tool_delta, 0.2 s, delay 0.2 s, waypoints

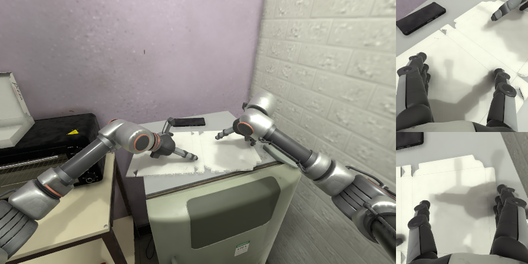R 159 417 634, -15 83 54, 99 12 9, 126, tips 0 -75 145, 23 74 147, 0 74 147, -23 74 147. L -70 427 577, 48 61 63, 74 11 -66, 126, tips 0 76 145, 23 -74 147, 0 -74 147, -23 -74 147. Base. Head -9 32. Camera 454, 0 52 85, 100 0 0

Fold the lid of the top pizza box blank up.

R499503502500500502500t500500500i500500500m500500500r500500500 L501499501500500500500r500500500 B500500500 E501500
